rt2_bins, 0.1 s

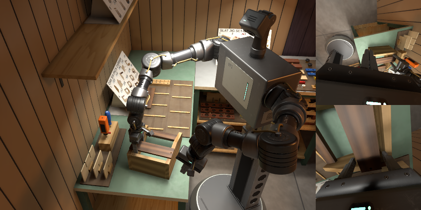R 596 -122 147, 0 0 -100, 64 77 0, 78. L 499 224 310, 21 -24 -95, 62 -72 32, 0. Base. Camera 822 851 1264, -25 -72 -65, -93 36 -3

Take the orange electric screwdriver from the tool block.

0 128 128 133 128 128 128 74 128 128 128 128 128 128 243 128 128 128
